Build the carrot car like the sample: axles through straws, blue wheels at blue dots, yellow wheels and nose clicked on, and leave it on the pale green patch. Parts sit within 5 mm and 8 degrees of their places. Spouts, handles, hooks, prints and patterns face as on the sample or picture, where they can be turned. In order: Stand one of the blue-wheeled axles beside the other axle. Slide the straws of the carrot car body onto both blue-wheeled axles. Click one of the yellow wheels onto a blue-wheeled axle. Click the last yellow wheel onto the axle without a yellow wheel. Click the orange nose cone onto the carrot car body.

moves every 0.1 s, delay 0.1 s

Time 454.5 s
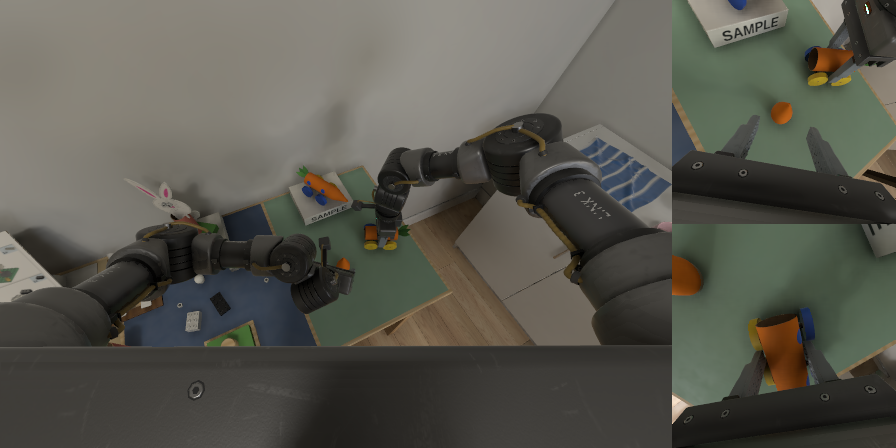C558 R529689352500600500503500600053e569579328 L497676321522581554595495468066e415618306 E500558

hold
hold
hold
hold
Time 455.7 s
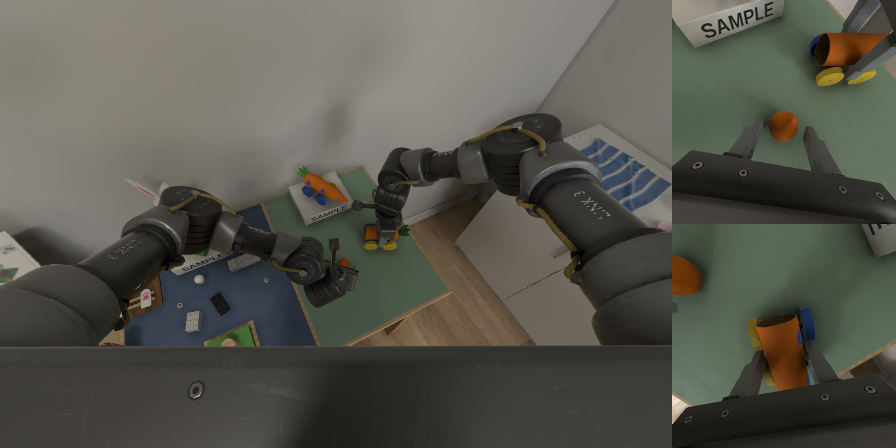C558 R529689352500600500503500600053e569579328 L499690328520581555594500465056e426606316 E500558

hold
hold
hold
L499500500500500500497
L500500500500500500496
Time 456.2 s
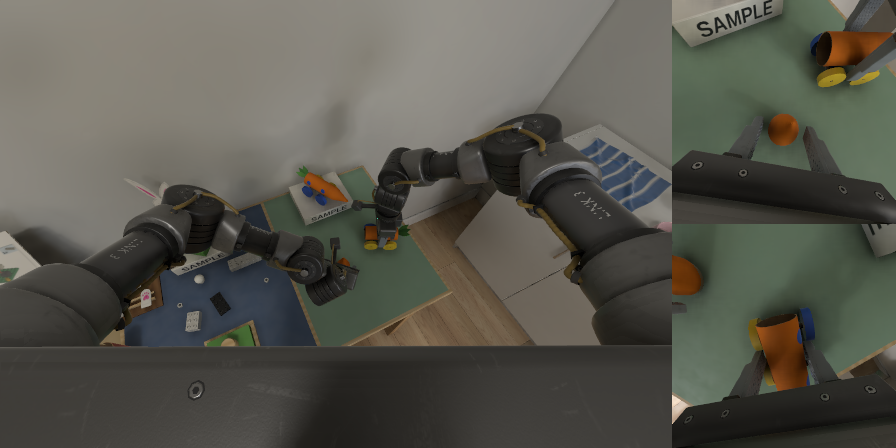C558 R529689352500600499503501600053e569579328 L500691329521581555594500465056e427606317 E500558

hold
L500500500500500500497
hold
L500500500500500500497
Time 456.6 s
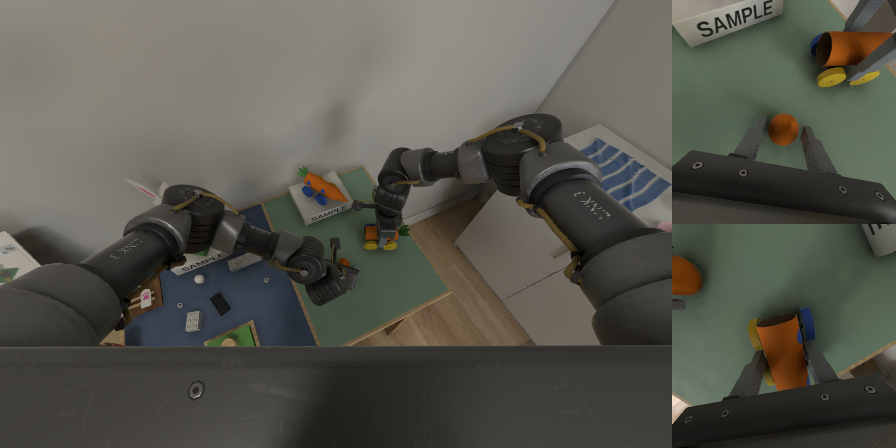C558 R529689352500600499503501600053e569579328 L500691329521581555594500465049e427606317 E500558

hold
L501500501499500500497
hold
L500501500500500500497
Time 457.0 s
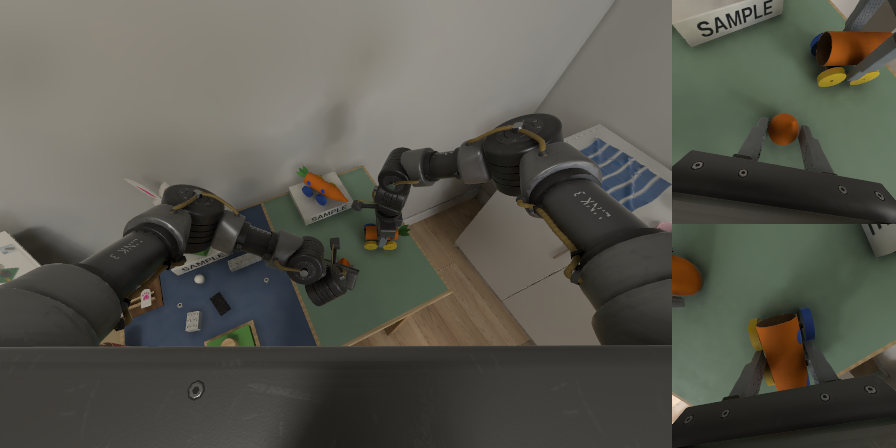C558 R529689352500600499503501600053e569579328 L500691329521581555594500465043e427606317 E500558

hold
L500500500500500500497
hold
hold
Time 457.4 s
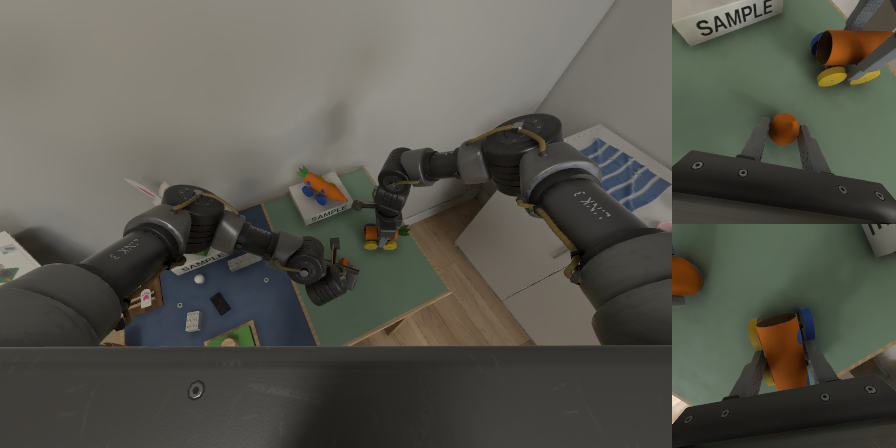C558 R529689352500600499503501600053e569579328 L500691329521581555594500465039e427606317 E500558

hold
L500492502498498497500
L501485504496495492500
L502484508492489484500
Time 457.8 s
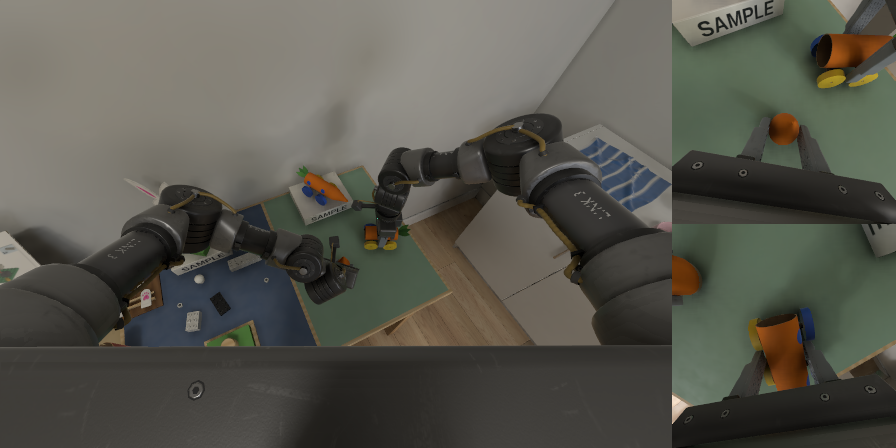C558 R529689352500600499503501600053e569579328 L500689330522581554594497467038e426606317 E500558

L502491511488484478500
L502495513484481475500
L503498513482480475500
L503499513481480476500
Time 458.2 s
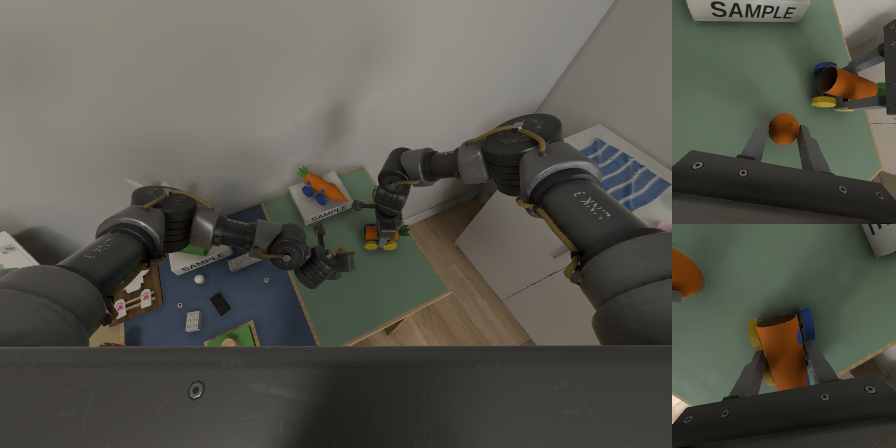C558 R529689352500600499503501600053e569579328 L501685333534582546594466491038e416605316 E500558

L503500514479480476500
L503499514478480477500
L503499513478480477500
L503499513477481479500
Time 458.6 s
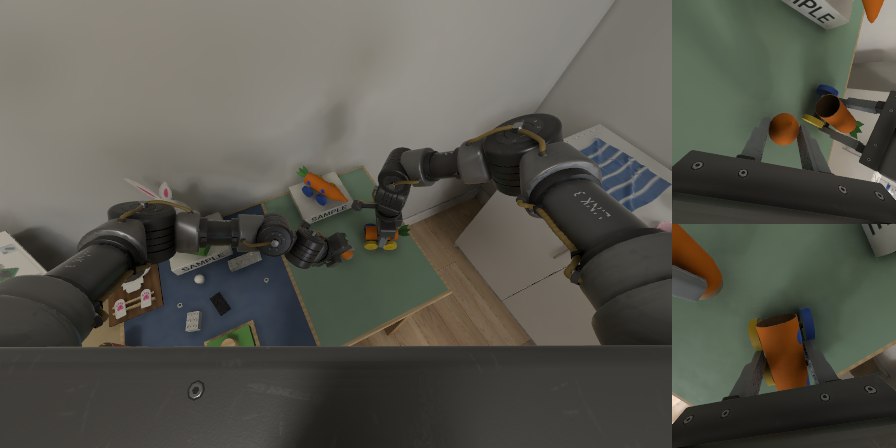C558 R529689352500600499503501600053e569579328 L502685339549580534576442528038e407609311 E500558

L503500513476482480500
L503499514474482482500
L503499513472482483500
L503498513471483483500
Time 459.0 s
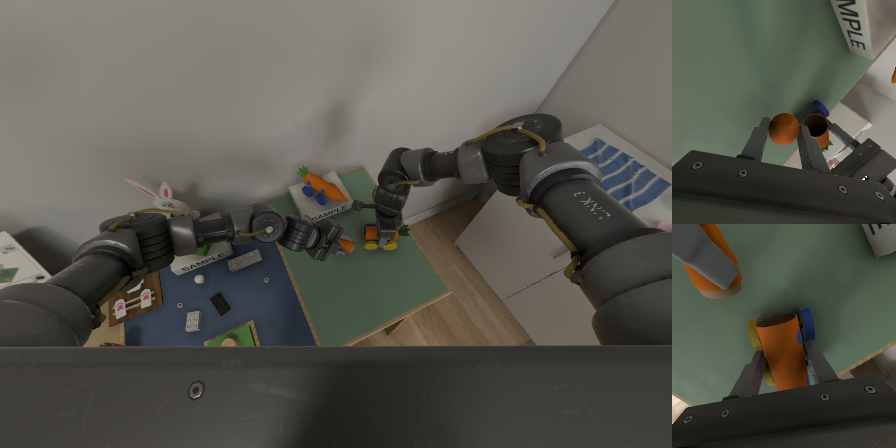C558 R529689352500600499503501600053e569579328 L503685344562575522548441565038e404612308 E500558

L502498512471484484500
L502498513470484486500
L503498513470485487500
L505498513469486488500
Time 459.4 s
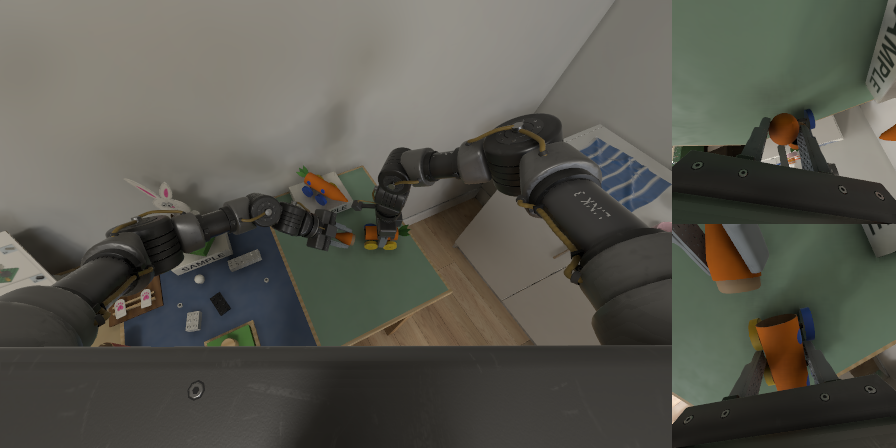C558 R529689352500600499503501600053e569579328 L504684349574567508520466592038e407614307 E500558

L506499511472488490500
L512499508479492493500
L516501504489496497500
L515501502496498499500
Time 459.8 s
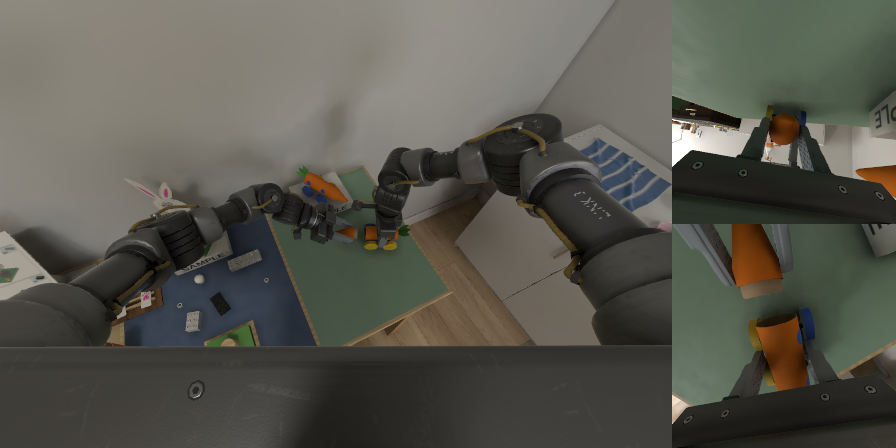C558 R529689352500600499503501600053e569579328 L507684353581558498504498600039e416614309 E500558

L509501500
L503501500500500500500
hold
hold
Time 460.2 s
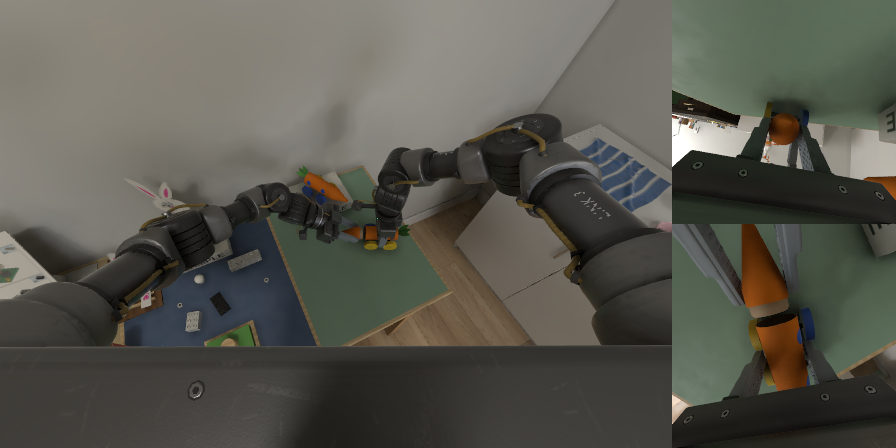C558 R529689352500600499503501600053e569579328 L511684353582558498503499600039e421614310 E500558

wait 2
L501500501
L503501502499499501500
L505501503499498502500
L506500502
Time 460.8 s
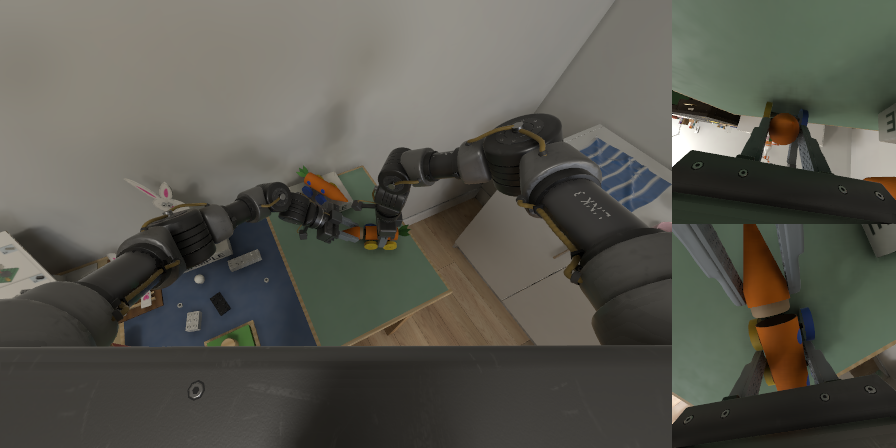C558 R529689352500600499503501600053e569579328 L511684353581558498503500600039e422614310 E500558

L507500501
L507500500
L506500500
R500500500 L500500500500500500496
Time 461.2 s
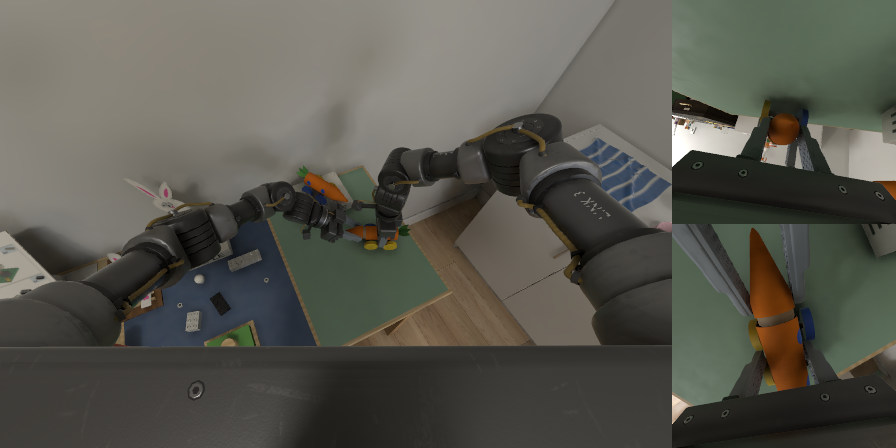C558 R529689352500600499503501600053e569579328 L513684354580559498502500600039e424614311 E500558

L499501500500500500509
hold
L500500500500500500490
L500500500500500500509
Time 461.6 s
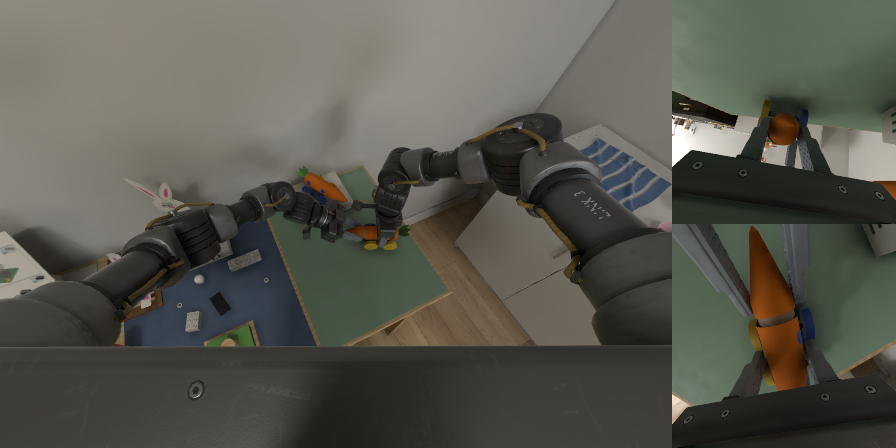C558 R529689352500600499503501600053e569579328 L513684353580559498502500600039e423614310 E500558

hold
hold
L498500500
L496500500
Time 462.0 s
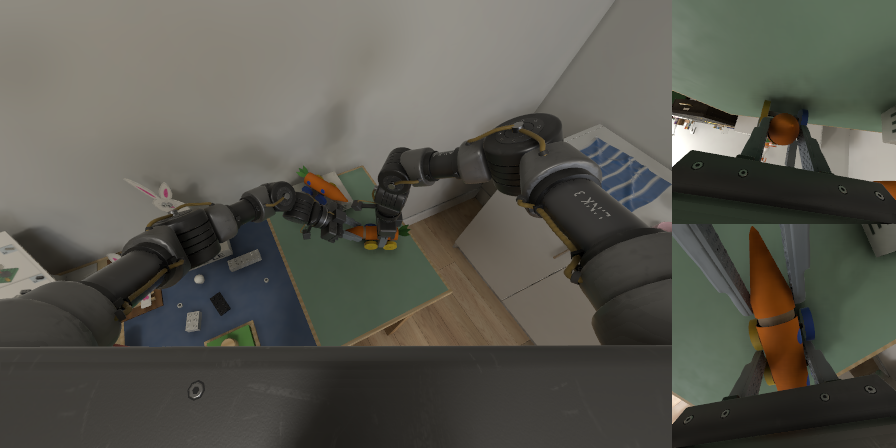C558 R529689352500600499503501600053e569579328 L513684354580559498502500600039e423614310 E500558

L495500500500501498500
L497500499499501497500
L499500499499501496500
L500499500499500497500
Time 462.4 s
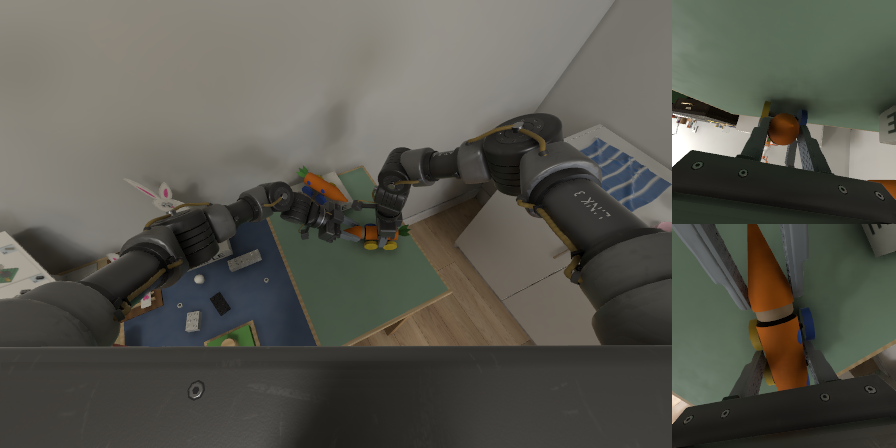C558 R529689352500600499503501600053e569579328 L512684353582558498503501600039e423614310 E500558

L502499500500500498500
L505500500
L506500499
L507500500
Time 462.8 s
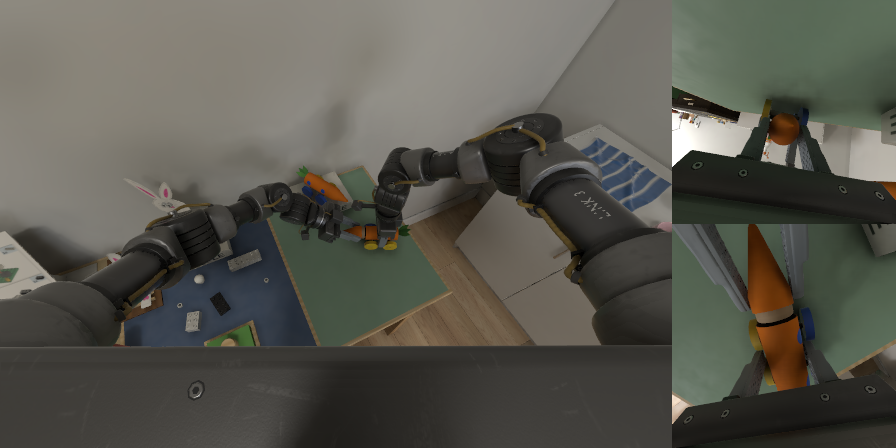C558 R529689352500600499503501600053e569579328 L512684353583555497503501600039e424614310 E500558

L506500500
L506500500
L504500500
hold
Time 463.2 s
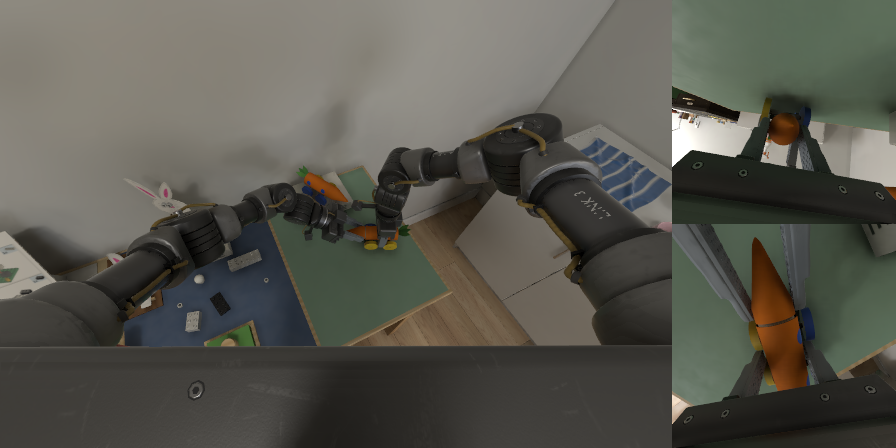C558 R529689352500600499503501600053e569579328 L515684353583555497503501600039e426614310 E500558

hold
hold
L501500500500500500513
hold
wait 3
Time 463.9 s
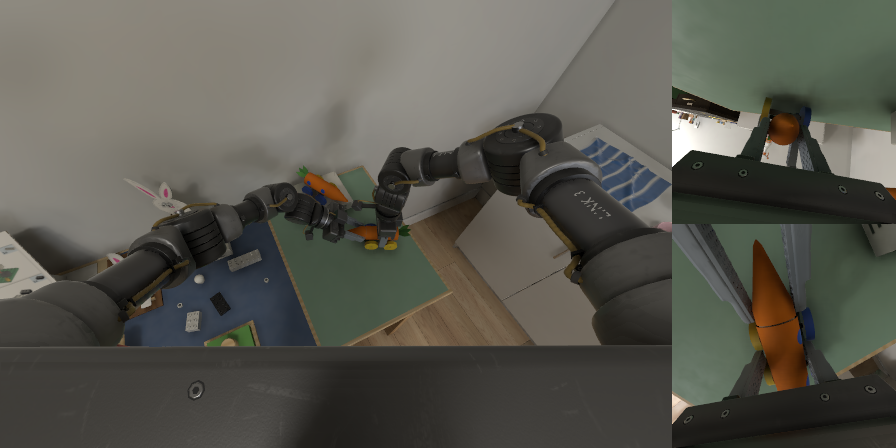C558 R530689352500600499503501600053e569579328 L515684353583555497503501600039e426614310 E500558

hold
hold
hold
L495489500
L492480500502500501500
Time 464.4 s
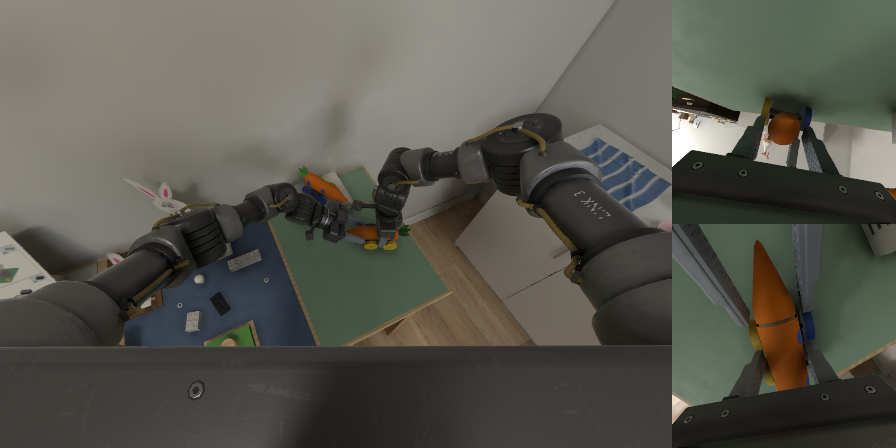C558 R529689352500600499503501600053e569579328 L515684353583555497503501600052e426614310 E500558

L488480501513502504500
L489487501524505508460
L489493502532506511460
L491496502533506512460
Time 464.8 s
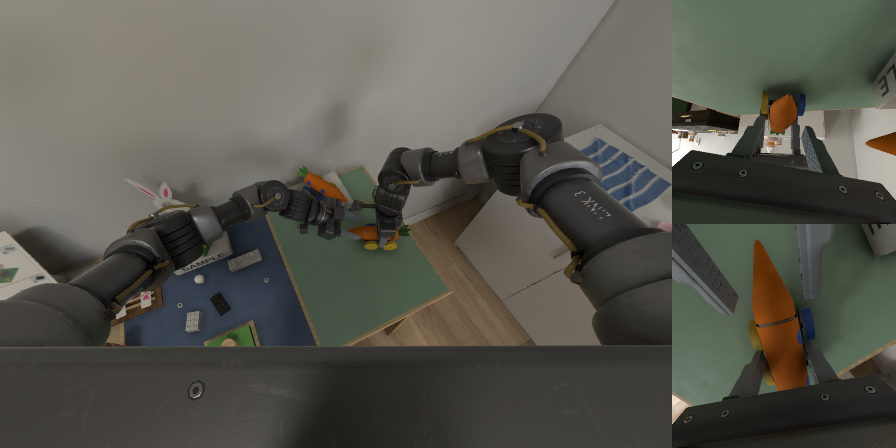C558 R530689352500600499503501600053e569579328 L511677354579561506507480598046e416614309 E500558

L491500501532507514461
L492501502531508515500
L492502502530508518500
L491503502529509521500
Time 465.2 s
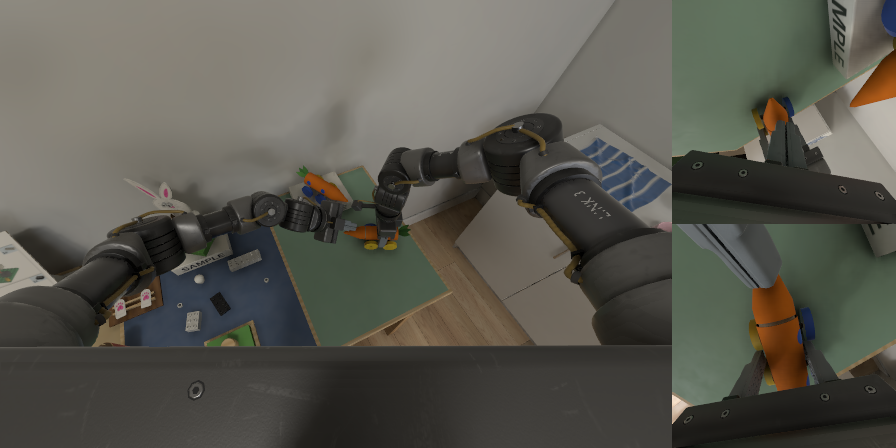C558 R529689352500600499503501600053e569579328 L508677355569568527524444579000e407614307 E500558

L491503502528509523500e500493506
L491503502528510524500e503492508
L491502502528510525500
L491502501527510526500
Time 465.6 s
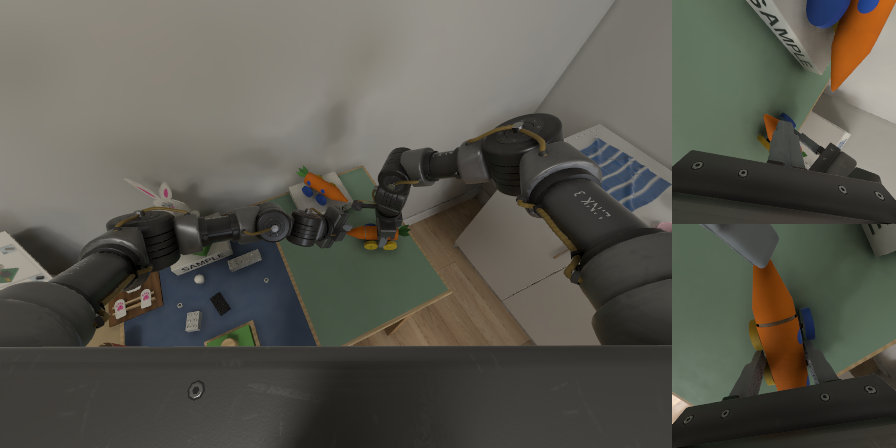C558 R529689352500600499503501600053e569579328 L504678355552572547552430549000e406612309 E500558

L490502501525509527500
L490502501524509527500
L491502502521508528500
L491502501518508529500
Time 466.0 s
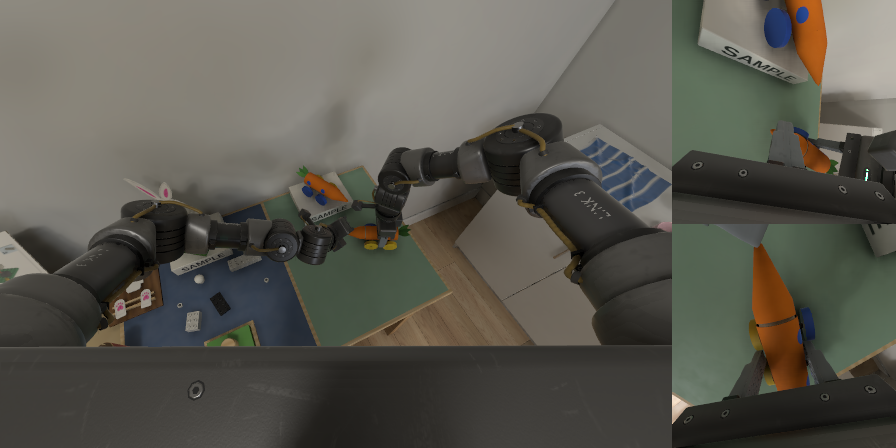C558 R529689352500600499503501600053e569579328 L500679356534568565580443519000e411609312 E500558

L491503501516507531500
L491504500515506531500
L494509500513505529500
L498513500510505524500
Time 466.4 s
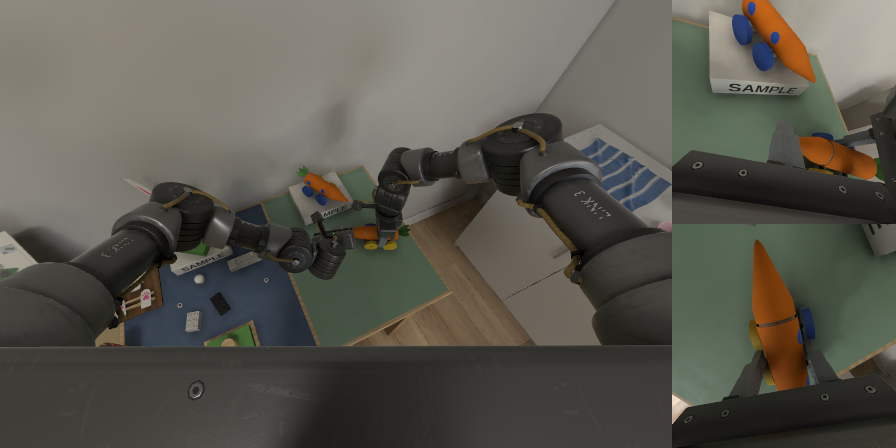C558 R529689352500600499503501600053e569579328 L497680356513562578598478501000e423605317 E500558

L503513500506503515500
L507510499
L508506499
L509502499
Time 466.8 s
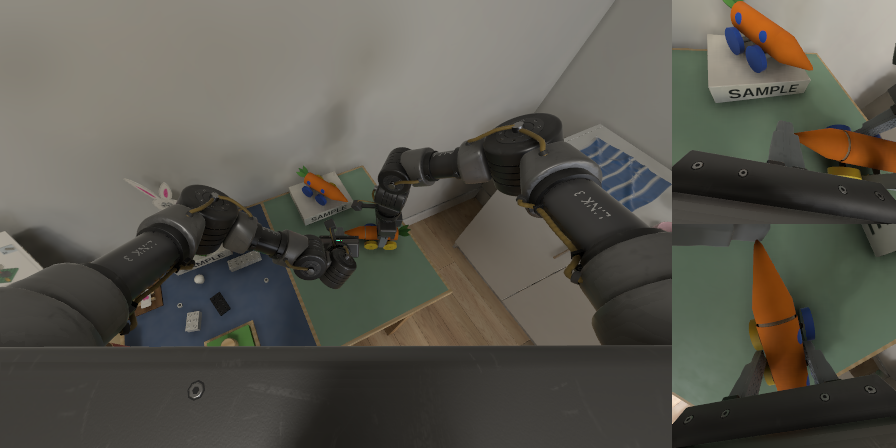C558 R529689352500600499503501600053e569579328 L498685356505557582600496496000e433606316 E500558

L512499499
L515498499
L518498499
L519498498
